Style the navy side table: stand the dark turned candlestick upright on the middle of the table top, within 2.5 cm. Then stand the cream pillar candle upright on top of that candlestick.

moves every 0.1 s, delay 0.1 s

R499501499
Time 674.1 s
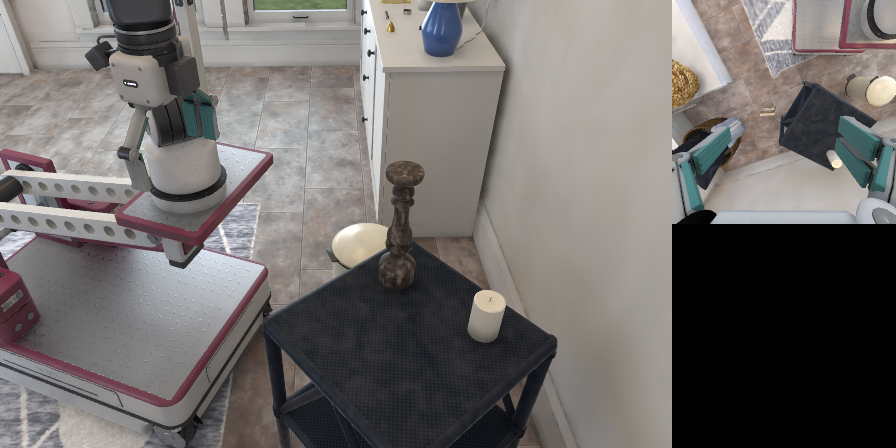C537 R447585397500600500535500594120e421521480

R502502502
R507504507
R516507515
R525510522
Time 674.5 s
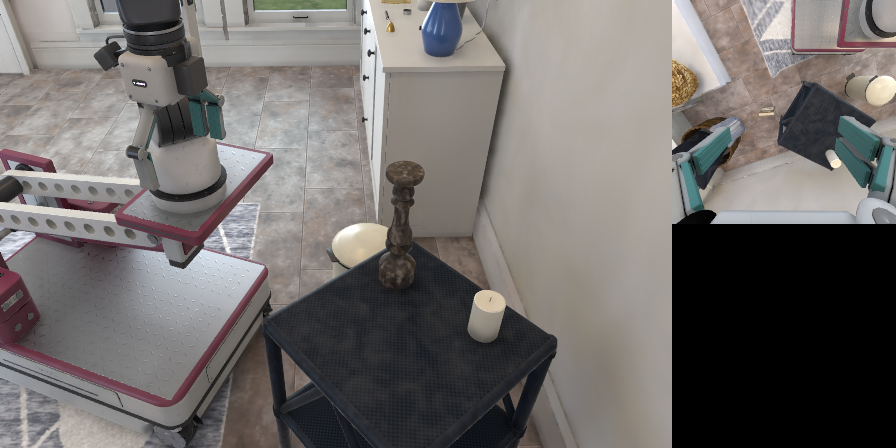C537 R451586400500600500535500594120e421521482

R531512528
R535514532
R538515534
R539515534
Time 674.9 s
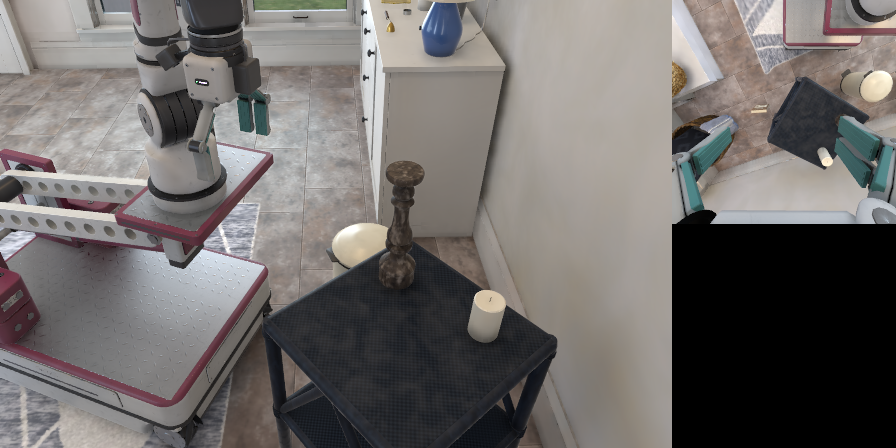C537 R466592414499600499535501594120e420520488

R539515534
R538515534
R538515534
R538514534
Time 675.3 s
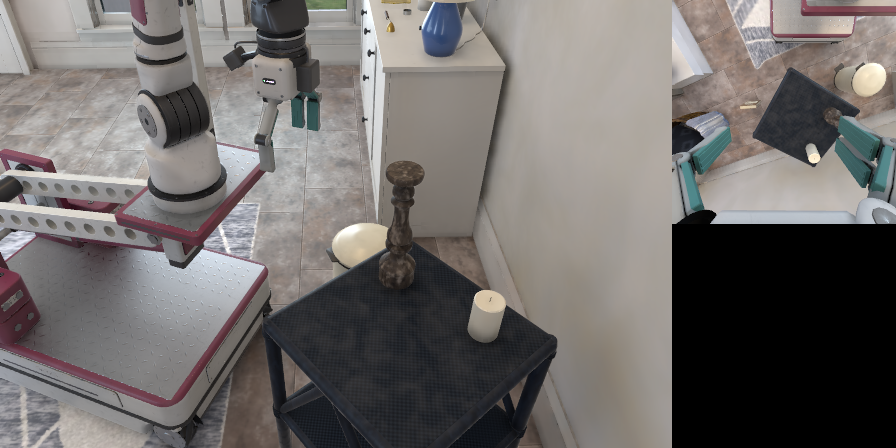C537 R484598429499600499535501594120e422520489

R538514533
R539515534
R538516533
R538517534
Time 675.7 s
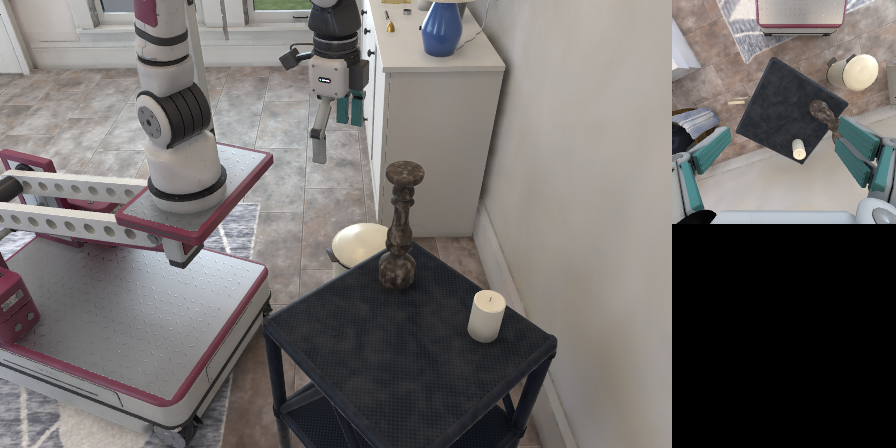C537 R501605444499600499535501594120e428521488

R538517533
R537518532
R536521532
R535524531
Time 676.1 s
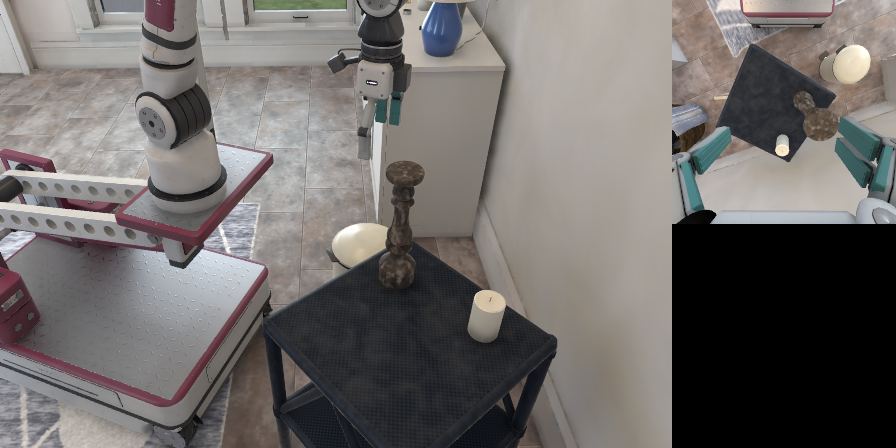C537 R518613459499600499535501594120e439523485

R532527528
R527528523
R518526515
R509521508
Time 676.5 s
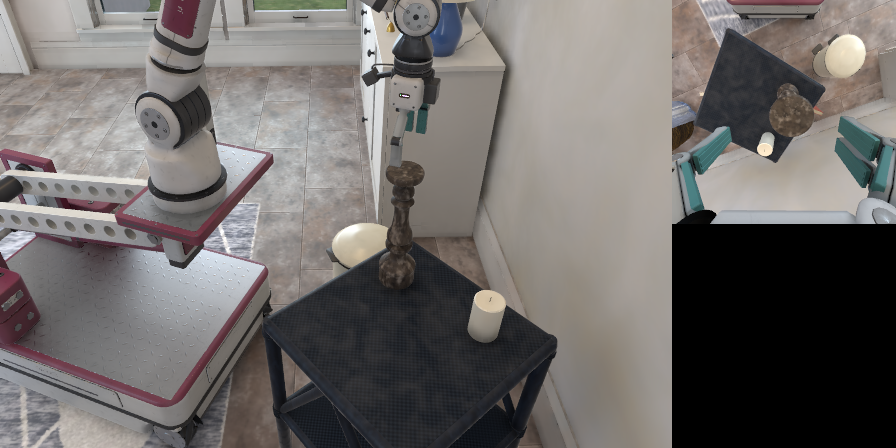C537 R530624469500600500535500594120e448526484

R502513502
R499505500
hold
hold
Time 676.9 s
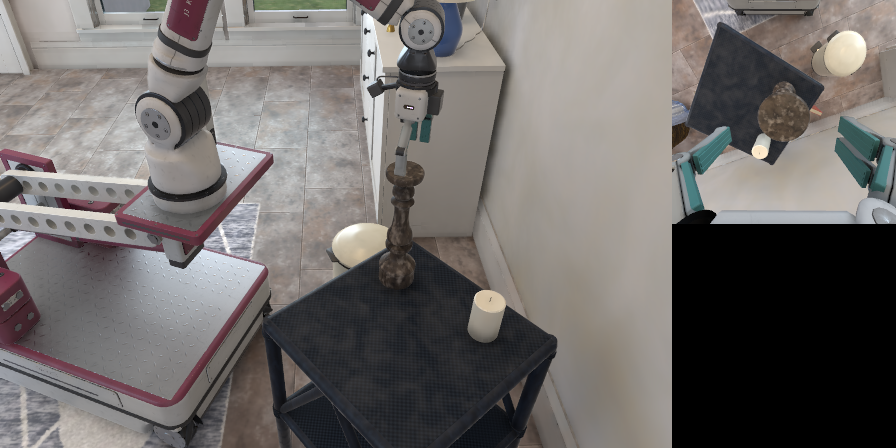C537 R531628470500600500535500594120e452528483

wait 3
R498500499
hold
R498500499
hold
hold
R499508499500500500486
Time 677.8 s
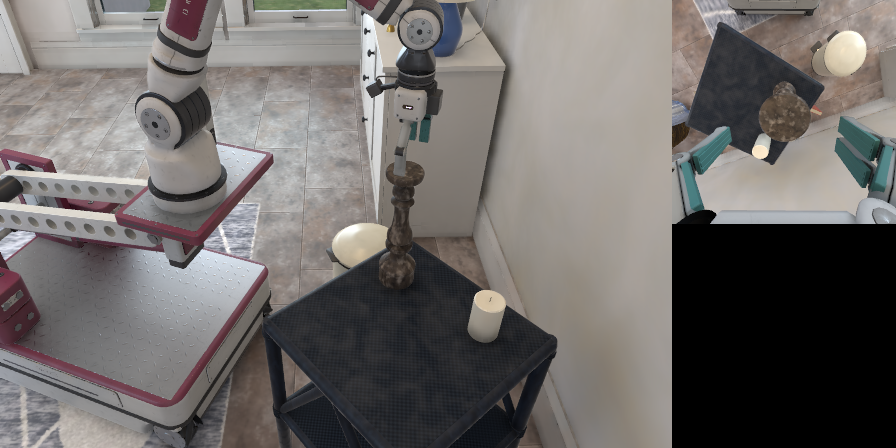C537 R531628470500600500535500594120e452528483

R498516500
R497524500
R498526500
R498522500
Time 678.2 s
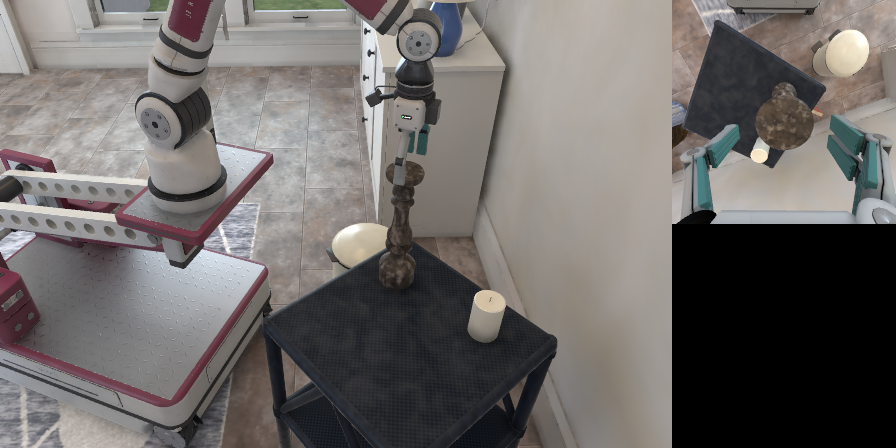C537 R531636470500600500535500594106e456530482

R498516500
R499508499
hold
R499500499
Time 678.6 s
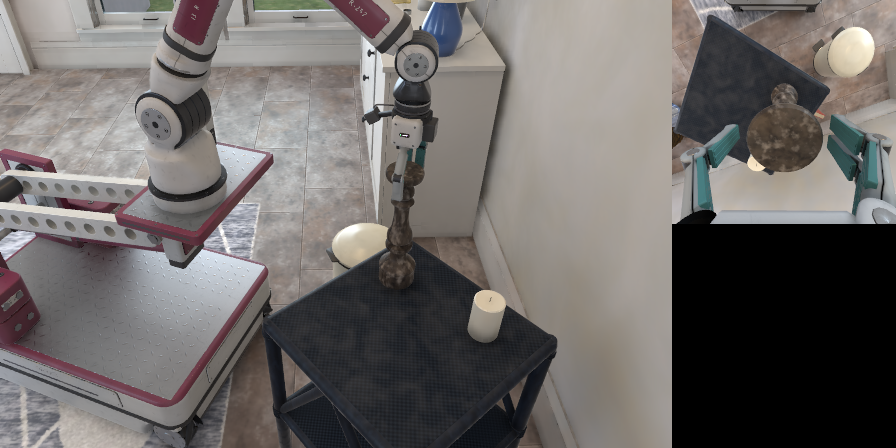C537 R531642470500600500535500594106e458531481

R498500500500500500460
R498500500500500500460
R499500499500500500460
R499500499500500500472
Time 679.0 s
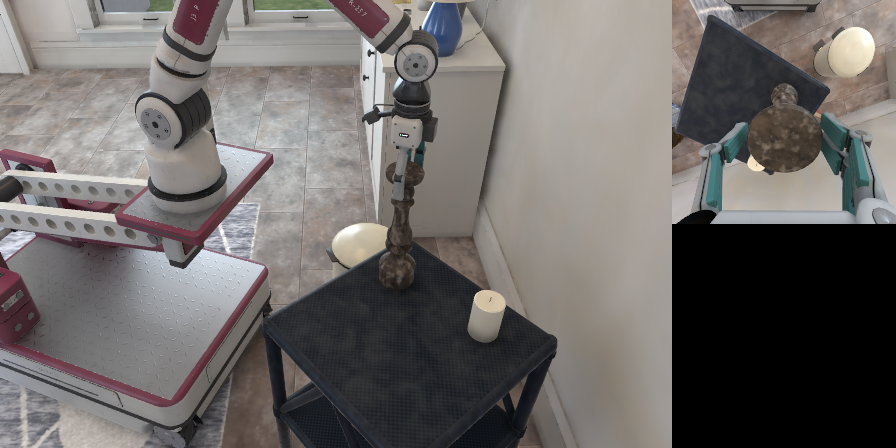C537 R531642470500600500535500594071e458531481

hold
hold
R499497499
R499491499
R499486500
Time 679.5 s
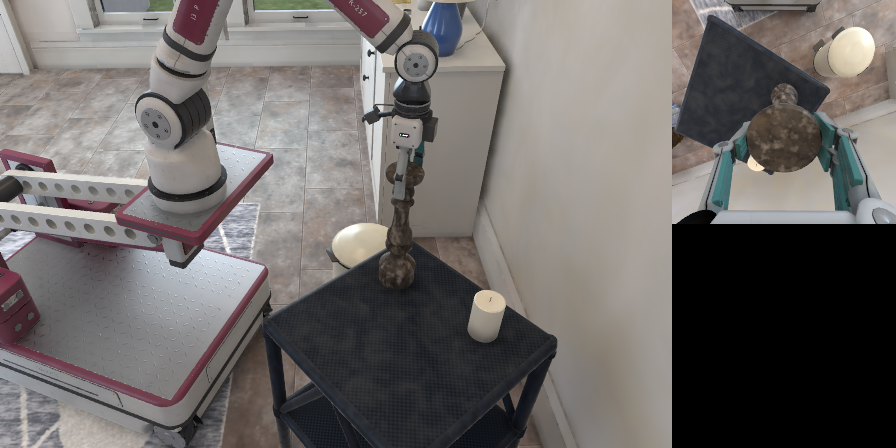C537 R530641470500600500535500594071e457530481

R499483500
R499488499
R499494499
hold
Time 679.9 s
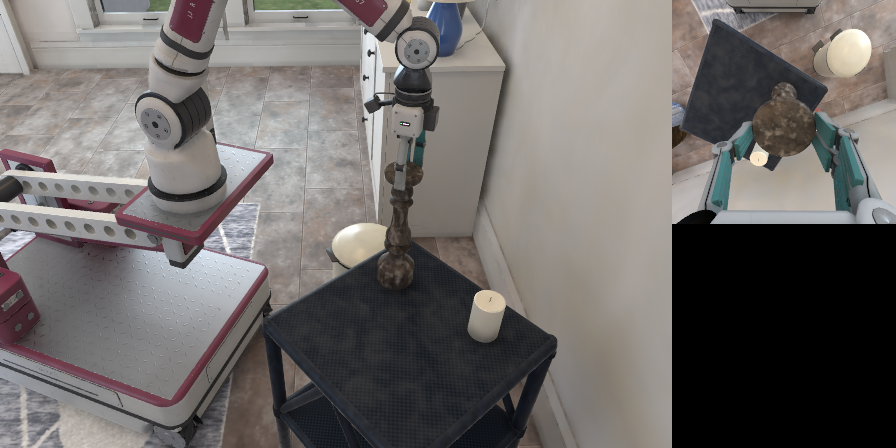C537 R530636470500600500535500594073e455529482

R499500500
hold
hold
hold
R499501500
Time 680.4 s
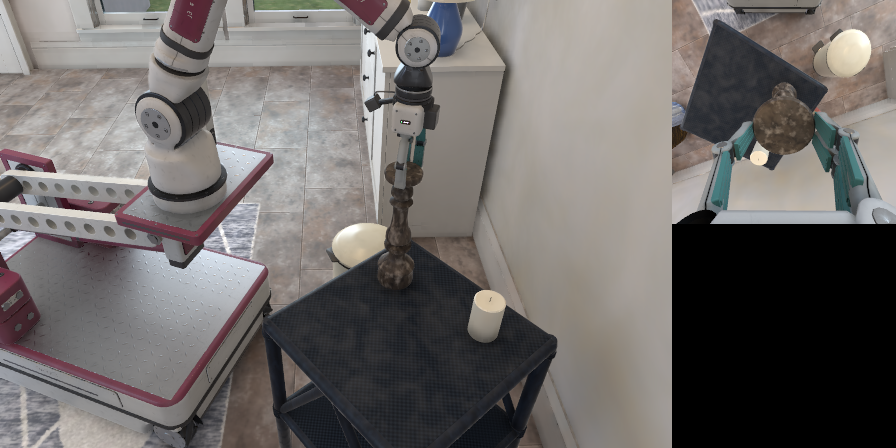C537 R530635470500600500535501594072e455529482

hold
hold
R499501500501500500533
hold
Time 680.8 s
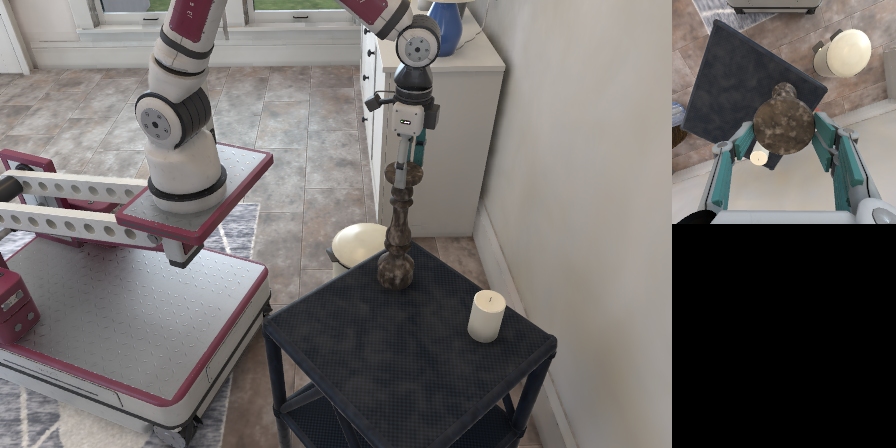C537 R531635470500600500535500594077e455529482

hold
hold
hold
hold
R499504499
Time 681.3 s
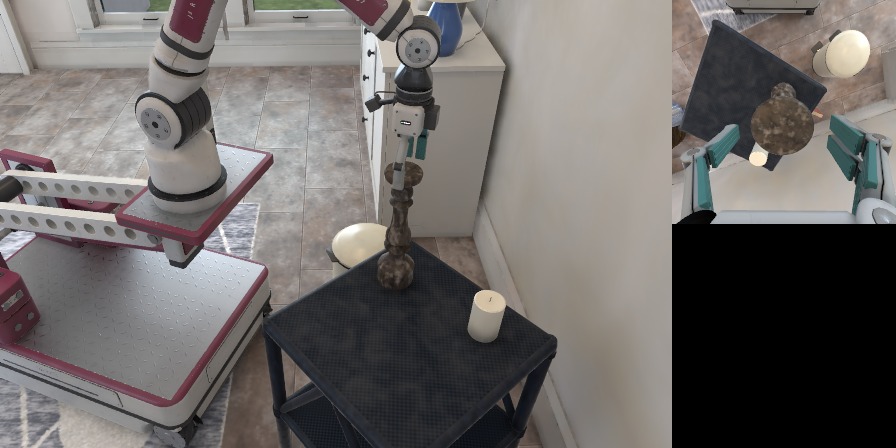C537 R531635470500600500535500594105e455529482

R498509499
R497513499
R497514499
R498511500
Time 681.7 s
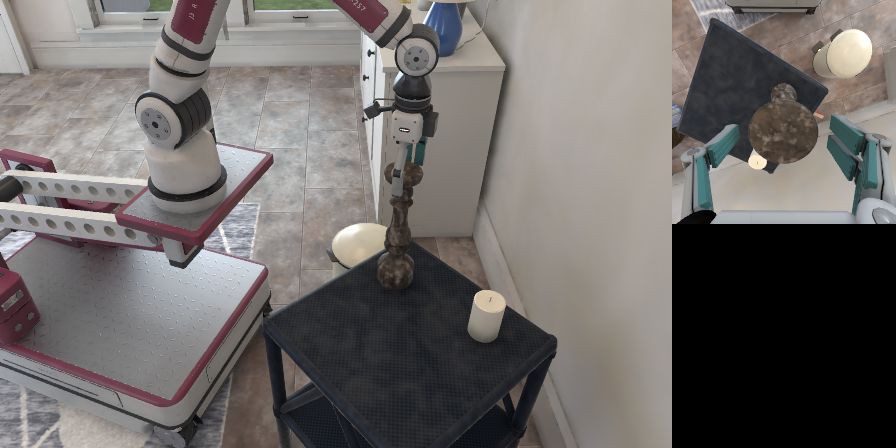C537 R530640470499600500535500594105e456530481

R499505500
hold
R499500499500500499460
R499500499500500499460
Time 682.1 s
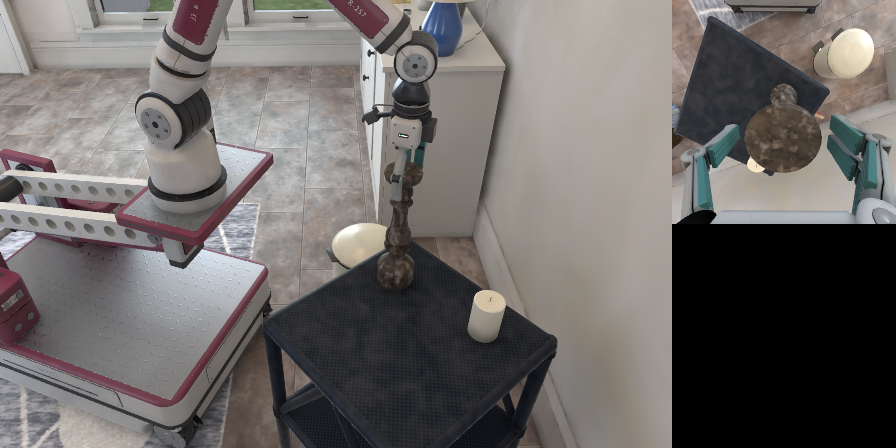C537 R530642470500600500535500594105e457531481

R499500499500500500460
R499500500500500500466
hold
hold
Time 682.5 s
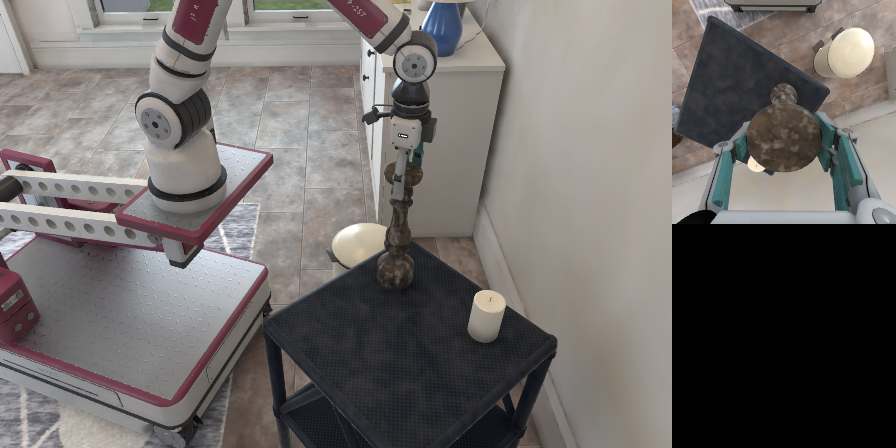C537 R530642470500600500535500594071e457531481

R499500499
R499495499
R499488500
R499483500
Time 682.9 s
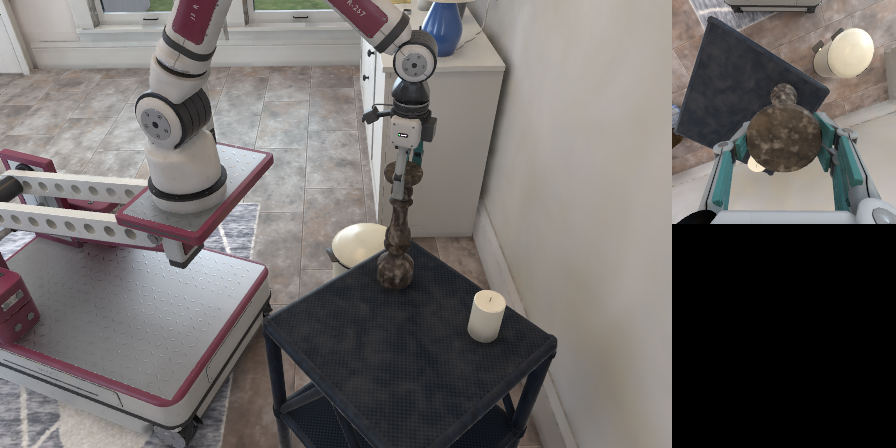C537 R530640470500600500535500594071e456530481

R499484499
R499489499
hold
hold
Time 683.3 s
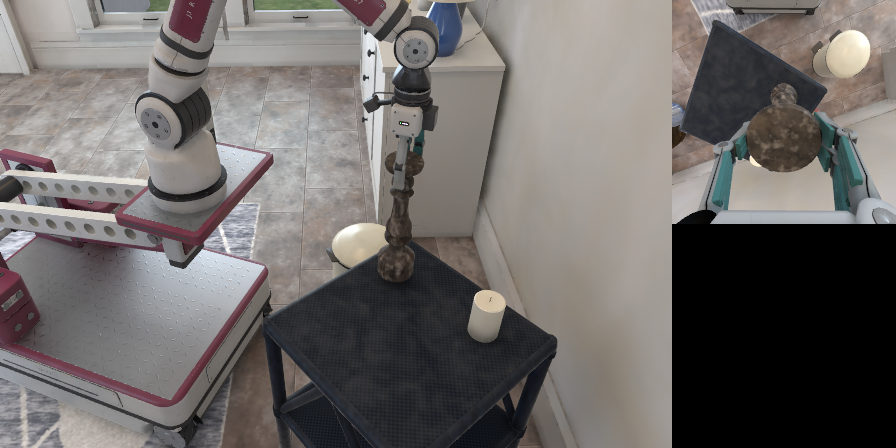C537 R530635470500600500535500594071e454529482

hold
R499498494500501500500
R499498487500503500500
R500498479500505500500
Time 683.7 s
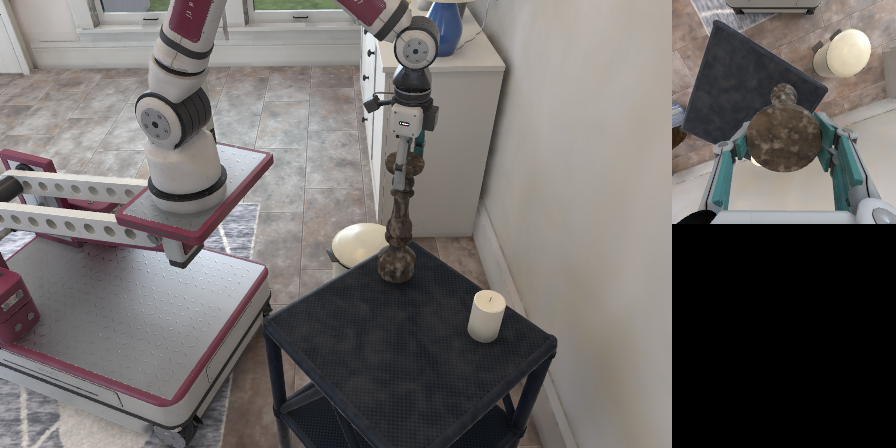C537 R530635467500600500537500593071e454529481

R501499472500507500500
R501499464500511500500
R501498459500514499500
R501498455499514499500
